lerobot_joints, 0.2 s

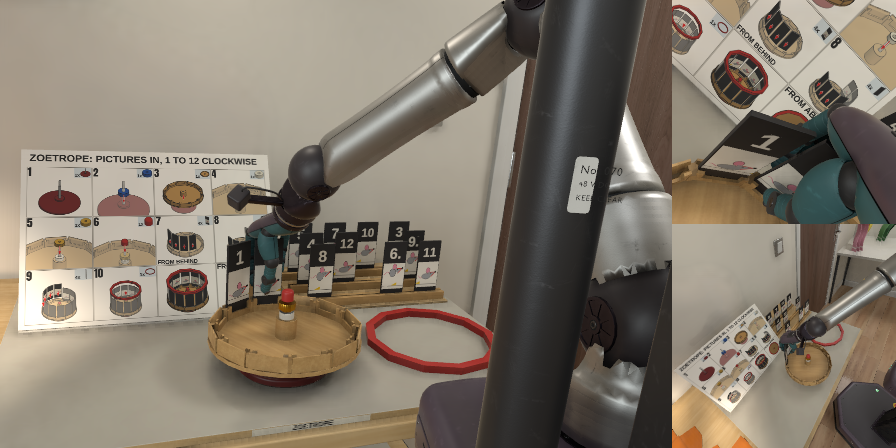R joints -12 40 37 99 -82 26 75, 513 361 107, 3 2 -100, 88 48 4, 17, tips 15 31 124, 21 63 125, 4 63 125, -13 63 122, -27 65 110. Torso joints 667. Base. Camera -407 314 460, 96 -7 -26, -5 -100 8
{"j1.pos": -11.8, "j2.pos": 40.5, "j3.pos": 37.2, "j4.pos": 98.5, "j5.pos": -81.8, "j6.pos": 25.8, "j7.pos": 75.3, "grip.pos": 18, "thumb_x.pos": 15.3, "thumb_y.pos": 30.8, "thumb_z.pos": 124.3, "index_x.pos": 20.9, "index_y.pos": 63.0, "index_z.pos": 125.2, "middle_x.pos": 4.1, "middle_y.pos": 62.9, "middle_z.pos": 125.1, "ring_x.pos": -13.0, "ring_y.pos": 63.4, "ring_z.pos": 121.7, "little_x.pos": -27.5, "little_y.pos": 65.3, "little_z.pos": 109.6, "t1.pos": 666.9, "forward.pos": 0.0, "left.pos": 0.0, "turn_left.pos": 0.0}

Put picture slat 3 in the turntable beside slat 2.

{"j1.pos": -11.3, "j2.pos": 40.0, "j3.pos": 37.8, "j4.pos": 98.5, "j5.pos": -80.6, "j6.pos": 26.2, "j7.pos": 74.1, "grip.pos": 18, "thumb_x.pos": 15.3, "thumb_y.pos": 31.0, "thumb_z.pos": 124.3, "index_x.pos": 20.9, "index_y.pos": 63.3, "index_z.pos": 125.5, "middle_x.pos": 3.6, "middle_y.pos": 62.9, "middle_z.pos": 125.1, "ring_x.pos": -13.0, "ring_y.pos": 63.4, "ring_z.pos": 121.7, "little_x.pos": -27.4, "little_y.pos": 65.4, "little_z.pos": 109.6, "t1.pos": 666.9, "forward.pos": 0.0, "left.pos": 0.0, "turn_left.pos": 0.0}
